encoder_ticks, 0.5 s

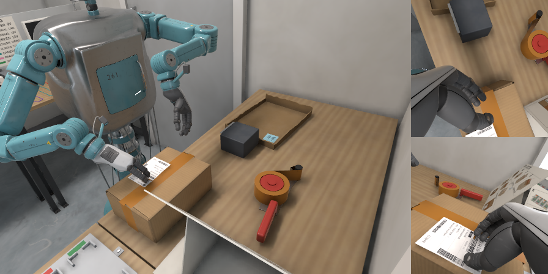R joints 9 49 -11 122 45 -57 42, 466 -249 123, 10 42 -90, 99 -4 10, 35, tips 15 22 125, 21 72 125, 4 71 125. L joints 89 11 -90 100 -119 77 21, 495 -77 196, 46 -71 -53, 0 -60 80, 25, tips 15 -27 124, 21 -67 126, 4 -67 125. Torso joints 325. Base. Camera 990 -578 645, -51 64 -57, 81 59 -6
2154,2608,1925,3436,2563,1398,2528,35,15,22,125,21,72,125,4,71,125,3061,2173,1021,3184,690,2930,2286,25,15,-27,124,21,-67,126,4,-67,125,325,0,0,2048

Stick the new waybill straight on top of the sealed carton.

2197,2542,1867,3454,2478,1343,2569,37,11,20,124,21,72,125,4,71,125,3061,2173,1021,3182,691,2929,2285,25,15,-27,124,21,-67,126,4,-67,125,324,0,0,2048
